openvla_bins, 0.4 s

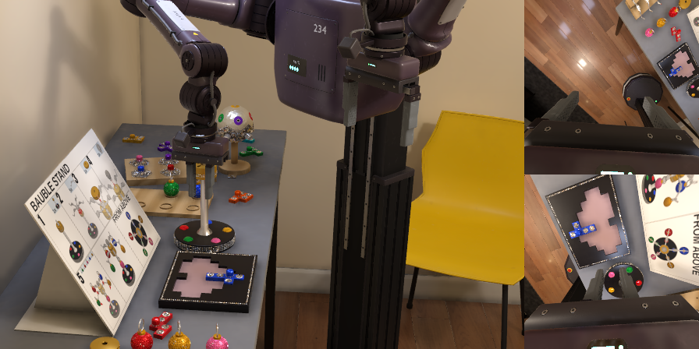R -130 36 1851, -2 93 36, -96 -12 26, 26. L 184 -74 1389, -2 93 37, -66 -30 69, 110. Base. Camera 899, 2 -93 -37

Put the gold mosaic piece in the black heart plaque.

78 109 194 125 223 165 61 128 128 128 128 128 128 255 128 128 128
